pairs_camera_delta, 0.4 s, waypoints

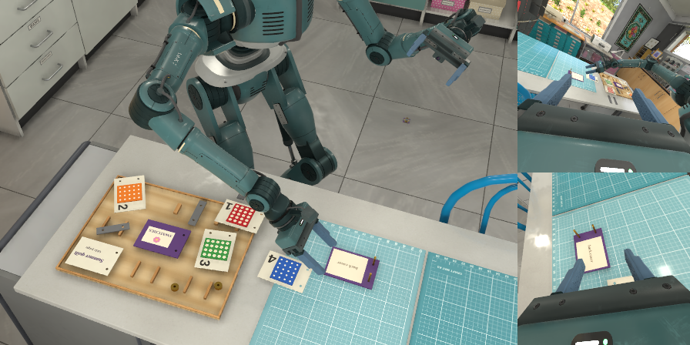R 149 187 1272, 67 67 30, -39 67 -63, 72. L 427 -264 1395, -61 63 -48, -76 -63 14, 110. Base. Camera 1136, 0 -67 -74

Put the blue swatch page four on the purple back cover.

R: position x=-21 y=+1 z=+2 rotation rx=-0.7 ry=+0.9 rz=-0.9 grip=+20 | L: position x=+0 y=+0 z=+0 | base forward=+0 left=+0 turn_left=+0.0
